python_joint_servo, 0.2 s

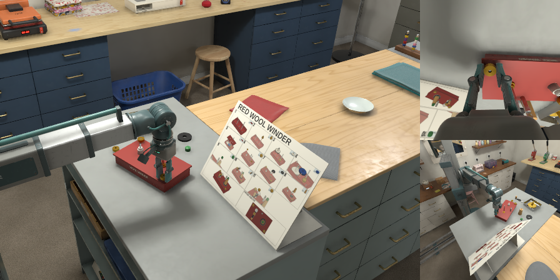R joints 74 94 107 107 0 -94 153, 236 -647 65, 0 0 -100, 73 68 0, 24. Torso joints 635. Base. Camera -911 -515 986, 80 -20 -56, -22 -98 4
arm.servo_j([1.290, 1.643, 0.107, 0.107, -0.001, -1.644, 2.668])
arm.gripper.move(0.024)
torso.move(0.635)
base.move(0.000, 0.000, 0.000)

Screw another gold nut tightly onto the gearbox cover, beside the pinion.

arm.servo_j([1.290, 1.643, 0.107, 0.107, -0.001, -1.643, 2.537])
arm.gripper.move(0.034)
